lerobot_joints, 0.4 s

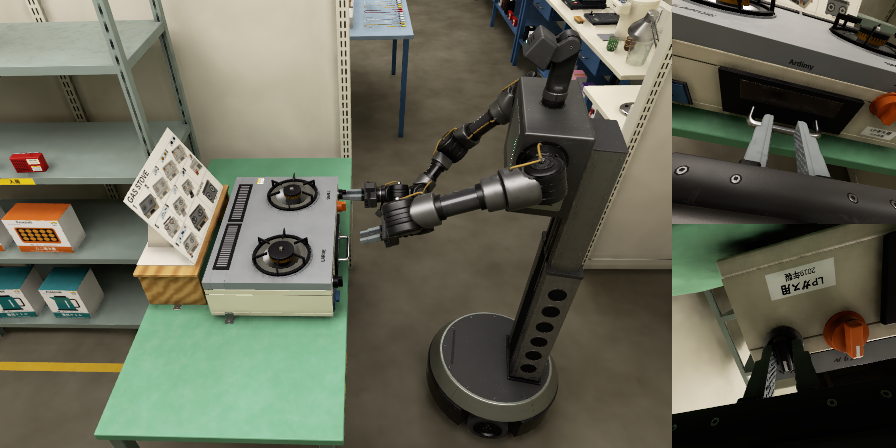R joints 39 16 -89 67 53 -20 50, 683 -98 966, 98 21 -1, -21 98 1, 20. L joints 72 13 -132 102 -1 -99 137, 565 128 966, 93 18 -33, 19 -98 1, 26. Torso joints 887. Base. Camera 319 1369 2120, 20 -73 -65, -97 -24 -4
{"right_j1.pos": 38.6, "right_j2.pos": 16.2, "right_j3.pos": -88.5, "right_j4.pos": 66.9, "right_j5.pos": 52.7, "right_j6.pos": -19.9, "right_j7.pos": 50.1, "right_grip.pos": 18, "left_j1.pos": 72.3, "left_j2.pos": 12.7, "left_j3.pos": -132.2, "left_j4.pos": 101.9, "left_j5.pos": -1.4, "left_j6.pos": -99.0, "left_j7.pos": 137.3, "left_grip.pos": 23, "t1.pos": 887.3, "forward.pos": 0.0, "left.pos": 0.0, "turn_left.pos": 0.0}

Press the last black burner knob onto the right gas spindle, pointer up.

{"right_j1.pos": 38.3, "right_j2.pos": 16.5, "right_j3.pos": -88.5, "right_j4.pos": 67.6, "right_j5.pos": 52.9, "right_j6.pos": -20.3, "right_j7.pos": 49.8, "right_grip.pos": 23, "left_j1.pos": 73.3, "left_j2.pos": 13.4, "left_j3.pos": -132.8, "left_j4.pos": 104.0, "left_j5.pos": -1.4, "left_j6.pos": -99.3, "left_j7.pos": 137.7, "left_grip.pos": 23, "t1.pos": 887.4, "forward.pos": 0.1, "left.pos": 0.0, "turn_left.pos": 0.0}
